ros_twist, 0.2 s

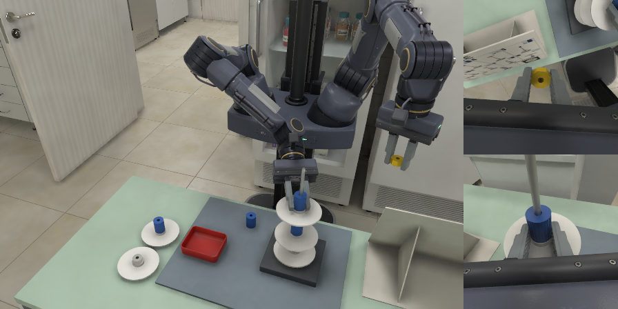R 596 119 202, 87 31 -38, 34 -94 0, 29. L 567 312 356, 0 0 -100, -43 -90 0, 25. Base. Camera 1296 189 824, -78 -27 -56, -32 95 -2

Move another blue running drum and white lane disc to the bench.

right_twist: {linear: {x: -0.001, y: 0.000, z: 0.214}, angular: {x: 0.00, y: 0.00, z: 0.00}}
right_gripper: {position: 0.000}
left_twist: {linear: {x: -0.002, y: 0.000, z: 0.001}, angular: {x: 0.00, y: 0.00, z: 0.00}}
left_gripper: {position: 0.000}
cmd_vel: {linear: {x: 0.000, y: 0.000}, angular: {z: 0.00}}
